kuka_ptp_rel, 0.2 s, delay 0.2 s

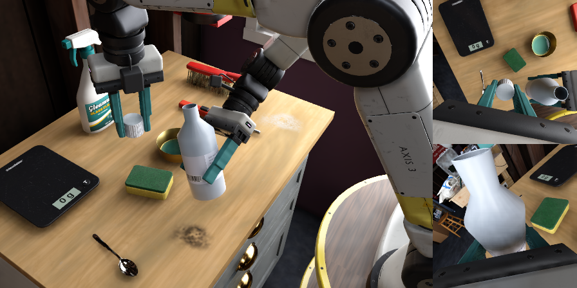R joints 3 33 17 117 72 40 68, 542 147 103, 6 85 -52, 89 -28 -36, 71. L joints 5 25 3 77 -11 78 148, 632 225 232, 0 0 -100, -54 -84 0, 35. Camera 213 627 694, 39 -64 -66, -84 -54 4

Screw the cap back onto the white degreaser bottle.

R: PTP_REL {A1 -0.36, A2 0.37, A3 3.71, A4 3.27, A5 6.15, A6 -4.53, A7 -13.08}
R: GRIP(61.1)
L: PTP_REL {A1 -0.65, A2 -5.19, A3 -0.05, A4 6.77, A5 0.34, A6 -1.45, A7 0.93}
L: GRIP(0.0)
